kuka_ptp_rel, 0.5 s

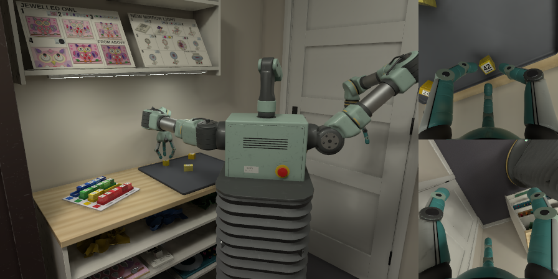R joints -8 133 10 122 -75 81 98, 347 -362 238, 0 0 -100, 0 100 0, 142, tips 0 -82 147, 71 41 147, -71 41 147. L joints 97 62 -105 60 -113 100 111, 516 570 64, 0 0 -100, -82 57 0, 45, tips 0 30 146, 27 -15 147, -27 -16 147. Torso joints 289. Base. Camera -1050 -6 584, 95 19 -25, 20 -98 -1

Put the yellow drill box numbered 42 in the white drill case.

L: PTP_REL {A1 -0.29, A2 0.50, A3 0.14, A4 0.60, A5 -0.03, A6 -0.27, A7 1.22}
L: GRIP(45.5)
